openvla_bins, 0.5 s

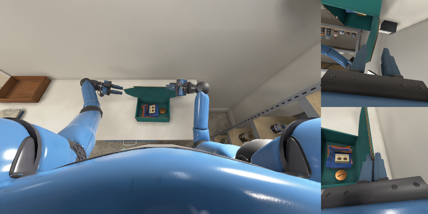R 53 -133 714, -77 -15 62, 4 -98 -19, 6. L -304 -126 823, 90 15 40, -6 -89 45, 34. Base. Head 0 63. Camera 897, 0 -46 -89

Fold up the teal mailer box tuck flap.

128 137 131 180 130 126 11 128 128 128 128 128 128 92 128 128 128 128 128
